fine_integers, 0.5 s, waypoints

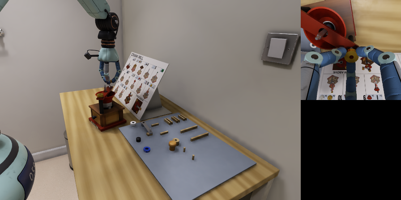R 418 308 186, -3 0 -100, 47 88 -1, 19, tips 0 -17 146, 16 9 146, -14 9 146. Base. Camera 210 -494 428, 43 81 -39, 89 -46 3
41773,30758,18553,-7517,-30192,52,1885,0,-1712,14629,1596,914,14649,-1437,863,14595,0,0,0

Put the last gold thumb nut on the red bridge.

41756,30707,17316,-7509,-30157,-111,490,0,-477,14060,-165,-134,13656,129,113,13708,-72,33,0
